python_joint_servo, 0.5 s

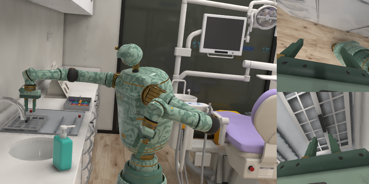R joints 106 31 -91 56 130 -114 0, 652 -279 87, -2 0 -100, 89 -46 -2, 33. L joints -53 56 79 139 122 -104 28, 304 445 81, 32 -11 -94, -34 -94 0, 110. Torso joints 230. Base. Camera 924 1568 600, -46 -86 -19, -89 46 9
right.servo_j([1.852, 0.538, -1.588, 0.979, 2.269, -1.984, -0.001])
right.gripper.move(0.033)
left.servo_j([-0.929, 0.970, 1.374, 2.427, 2.123, -1.812, 0.495])
left.gripper.move(0.110)
torso.move(0.230)
base.move(0.000, 0.000, 0.000)

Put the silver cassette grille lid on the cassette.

right.servo_j([1.818, 0.413, -1.560, 0.811, 2.216, -1.959, -0.127])
left.servo_j([-0.928, 0.970, 1.372, 2.426, 2.124, -1.811, 0.493])
